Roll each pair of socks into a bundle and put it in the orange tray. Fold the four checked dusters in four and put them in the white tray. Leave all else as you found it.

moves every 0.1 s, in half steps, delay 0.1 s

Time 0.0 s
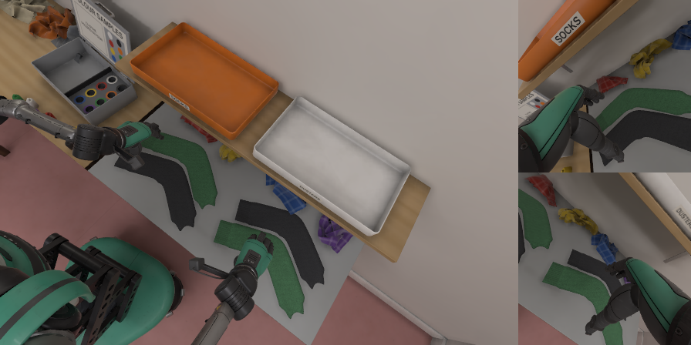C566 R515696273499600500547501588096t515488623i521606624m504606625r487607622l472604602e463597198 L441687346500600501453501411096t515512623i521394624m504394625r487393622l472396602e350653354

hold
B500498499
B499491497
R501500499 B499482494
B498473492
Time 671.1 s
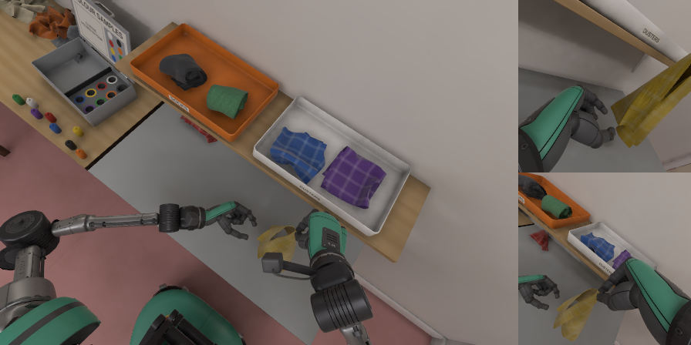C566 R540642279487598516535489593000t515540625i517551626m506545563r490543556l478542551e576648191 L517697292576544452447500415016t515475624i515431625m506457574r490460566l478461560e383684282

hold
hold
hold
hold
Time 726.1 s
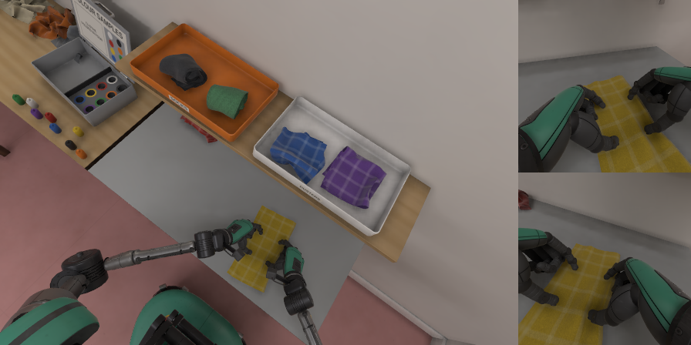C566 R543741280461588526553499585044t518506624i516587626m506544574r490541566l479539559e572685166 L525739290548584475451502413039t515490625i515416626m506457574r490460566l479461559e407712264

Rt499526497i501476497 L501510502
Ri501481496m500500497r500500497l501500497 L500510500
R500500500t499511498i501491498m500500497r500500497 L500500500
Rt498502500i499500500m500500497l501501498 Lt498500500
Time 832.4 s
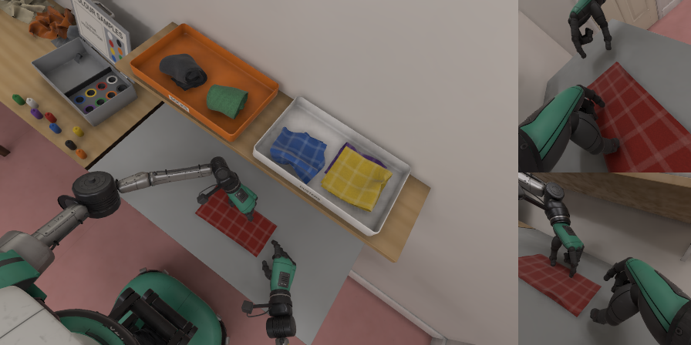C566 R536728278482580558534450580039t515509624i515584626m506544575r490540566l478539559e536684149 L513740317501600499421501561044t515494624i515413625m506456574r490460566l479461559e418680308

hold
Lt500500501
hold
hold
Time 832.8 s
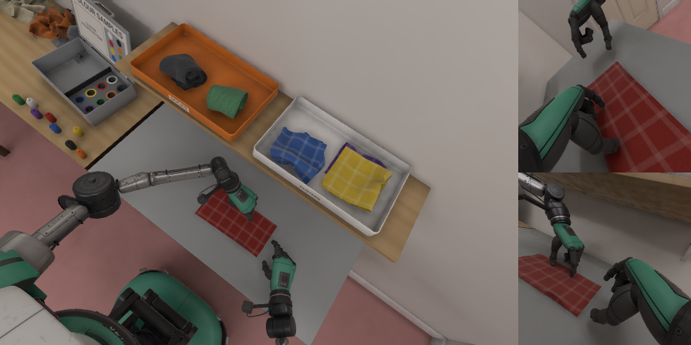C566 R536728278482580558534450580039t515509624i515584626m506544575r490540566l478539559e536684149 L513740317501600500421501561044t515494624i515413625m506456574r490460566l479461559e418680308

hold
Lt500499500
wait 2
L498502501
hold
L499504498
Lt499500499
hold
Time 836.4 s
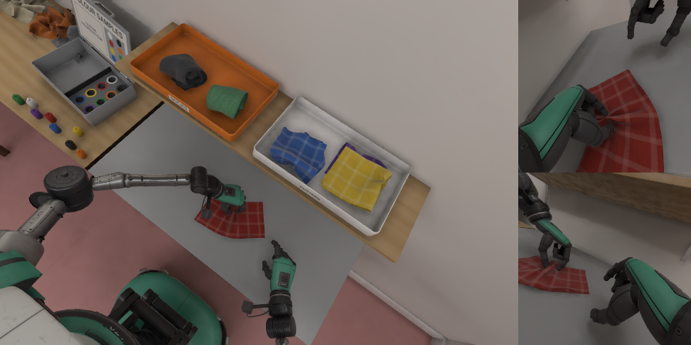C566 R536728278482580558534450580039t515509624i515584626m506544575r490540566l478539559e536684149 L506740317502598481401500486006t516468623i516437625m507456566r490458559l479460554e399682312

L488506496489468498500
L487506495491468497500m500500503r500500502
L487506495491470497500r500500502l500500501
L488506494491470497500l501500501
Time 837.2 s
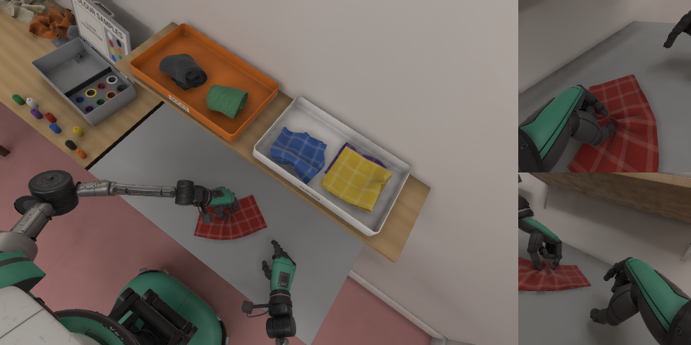C566 R536728278482580558534450580039t515509624i515584626m506544575r490540566l478539559e536684149 L502740315520594472418500443007t515469624i515436625m507457572r491459564l479460558e388686311

L490506492491468494500
L489504491493468493500
L490504490492470491500
L492506488492472491500
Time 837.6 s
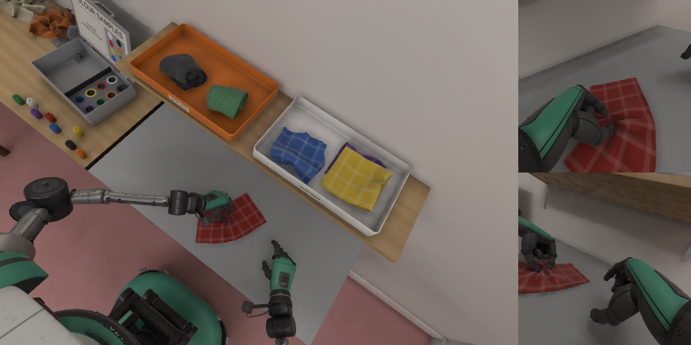C566 R536728278482580558534450580039t515509624i515584626m506544575r490540566l478539559e536684149 L500740313532590472433500426007t516468624i515436625m507457572r491459564l478460558e383690307

L495504493497480495500
L498504497m499500501
hold
hold
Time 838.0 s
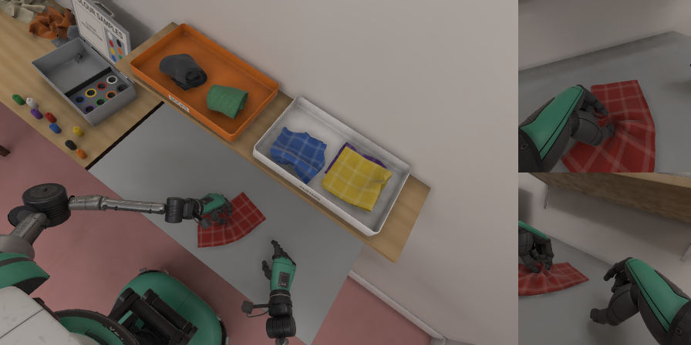C566 R536728278482580558534450580039t515509624i515584626m506544575r490540566l478539559e536684149 L500740312539588474442501418007t516469624i515436625m507457572r491459564l478460558e381694304

L500504500499504503500t500503501i500498500l501500501
L500504500502512506500t499512501i499489501m500500501r500500501
L502504499502516506500t499523501i499479501
L500504500501510504500t499526500i500476500m500500501r500501501l500500501
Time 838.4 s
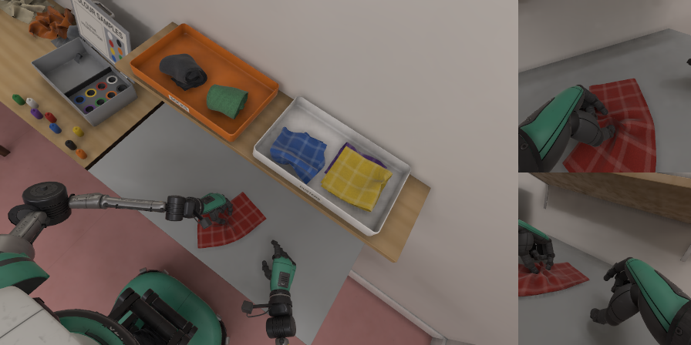C566 R536728278482580558534450580039t515509624i515584626m506544575r490540566l478539559e536684149 L500740312535589472438500422015t516474624i515431626m506457573r491459565l479461559e382693305

L500504500502506503500t499522499i500478499
L500504500505506507500t500515498i500485498
L502502499505506507500t499510499i499490499
L500502500502504503500
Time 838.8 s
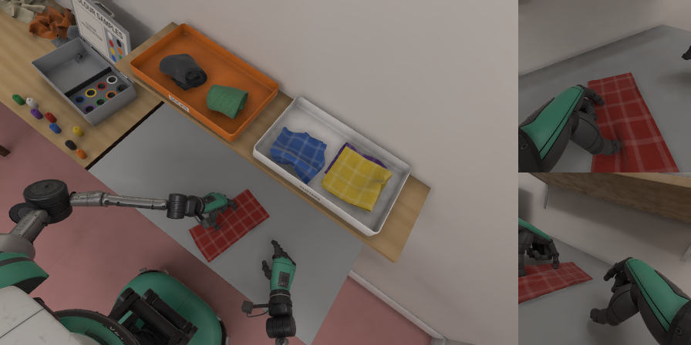C566 R536728278482580558534450580039t515509624i515584626m506544575r490540566l478539559e536684149 L500740312531591472434500425052t516499624i515407625m506457574r491460566l479461559e383692306

Lt499503500
Lt500492501i500508501
Lt501479501i501521501m500500497r499499498l500500498
Lt501468499i501531499r500500497
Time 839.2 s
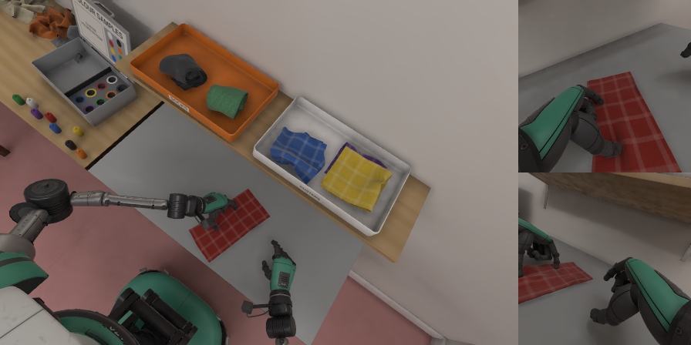C566 R536728278482580558534450580039t515509624i515584626m506544575r490540566l478539559e536684149 L500740312530591473433500426052t515500624i515407625m506457574r491460566l479461559e383691307

Lt501472497i502527497m500500497r500500497l501500497
L499502498t500479496i501520496m500500497r500500497
Lt499490498i500509498m500500497r500500497l501499498
Lt499501501i499499501m500500497r500500497l500500498
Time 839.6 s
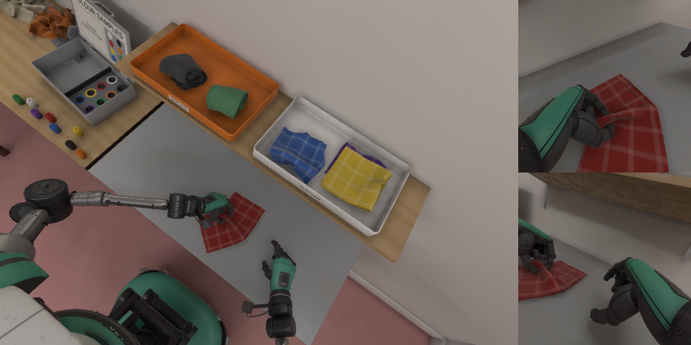C566 R536728278482580558534450580039t515509624i515584626m506544575r490540566l478539559e536684149 L500740312530591472433499426004t517467622i517439623m506457569r490460562l479460556e383691307

Lt499505502i499495502m500500497r500500497l500500498
L502500499t499504502i499496502m500499498r500499498l500500498
Lt499501501i499499501m500499500l500499499
L500502500r499499501
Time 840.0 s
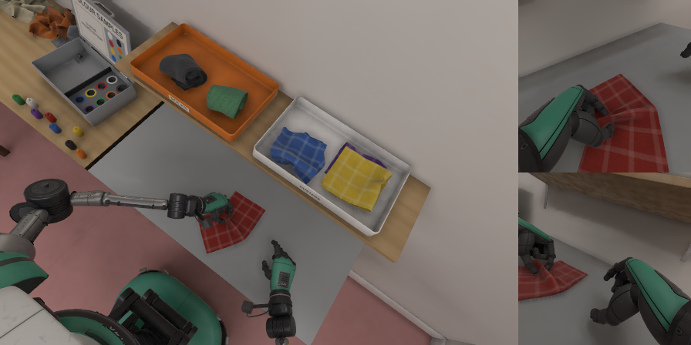C566 R536728278482580558534450580039t515509624i515584626m506544575r490540566l478539559e536684149 L500740312530591472433500426008t516469624i516436625m506456566r491459559l479460553e383691307

Li500501500m500500502r499499502l500500502
Lm500501503r500500503
Ll500501502
R493500505497502502500 Lt499501500i499500500m500500503r500500502l501501502
R483502514493506507500 Lr500500502
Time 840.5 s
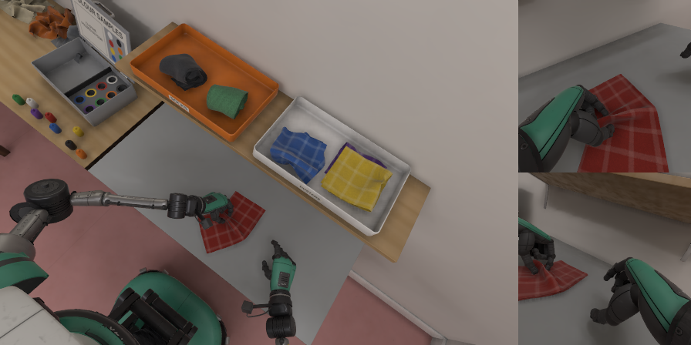C566 R536728278482580558534450580039t515509624i515584626m506544575r490540566l478539559e536684149 L500740312530591472433500426008t516469624i516436625m506457569r490459562l478460556e383691307

R473502524487508514500 Lm500500502
R461504532481512518500 Lm500500502l500500501
R456506538478514520500 Li500499500r500500501
R454506539478516520500
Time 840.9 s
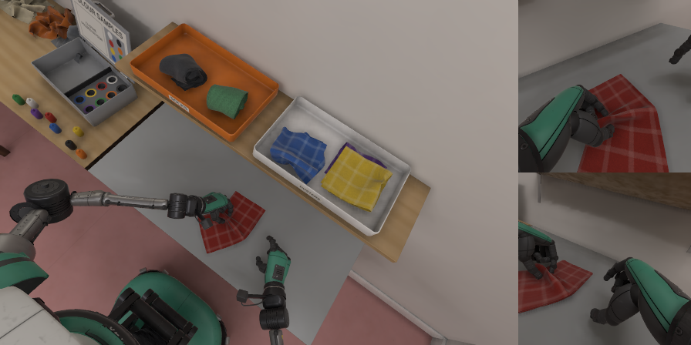C566 R530729283478583552543461581039t515509624i515584626m506544575r490540566l478539559e535690154 L500740312530591473433500426008t515470624i515436625m506457571r490459563l479461557e383691307

R456508538479516519500
R458510534482520520500
R461514535485522520500 Ll500500501
R462516533488522521500 Lm500500501
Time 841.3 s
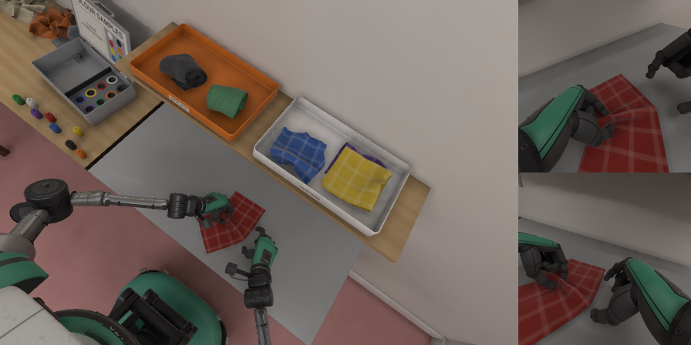C566 R521731290471586543556479580039t515509624i515584626m506544575r490540566l478539559e530701166 L500740312530591472433500426008t516470624i515436625m506457572r490459564l479461558e383691307

R466520531488522518500 Lr500500501
R473524524490518517500
R480520516494512512500
hold
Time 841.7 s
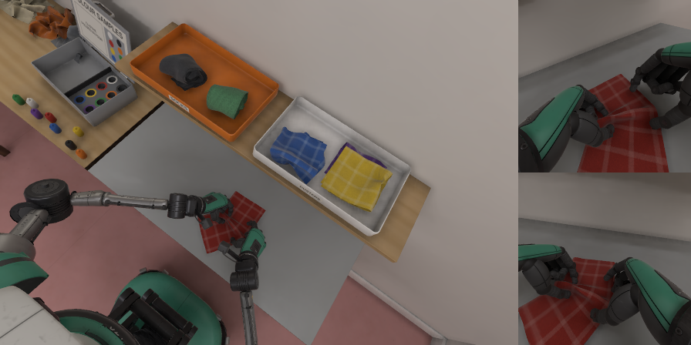C566 R513735297465585540570496571039t515509624i515584626m506544575r490540566l478539559e522710177 L500740312530591472433500426008t516470624i515436625m506457573r490459565l478461559e383691307

hold
hold
hold
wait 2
R500504500
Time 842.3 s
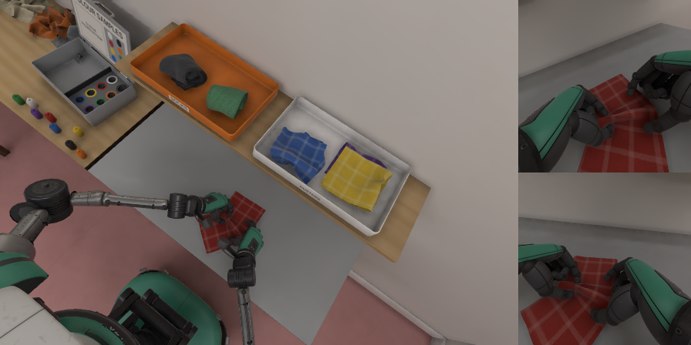C566 R512737298463584540573500568039t515509624i515584626m506544575r490540566l478539559e521711178 L500740312530591472433500426008t516470624i515436625m506457573r490459565l478461559e383691307

R501508497
R501510497
R501510497
R499510498
